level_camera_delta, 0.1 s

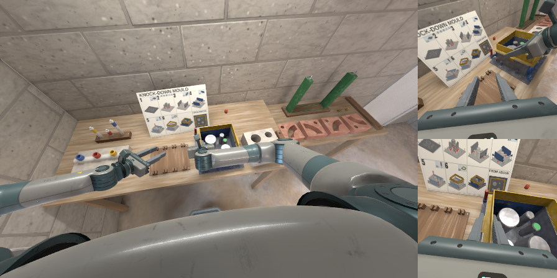R -53 702 420, -12 68 72, 99 0 17, 23. L -253 631 328, 43 58 70, 85 0 -52, 50. Base. Head -9 57. Camera 1617, 0 84 54, 100 0 0

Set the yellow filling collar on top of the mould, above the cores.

R500498499501500497477 L500499500500500500500 E501500
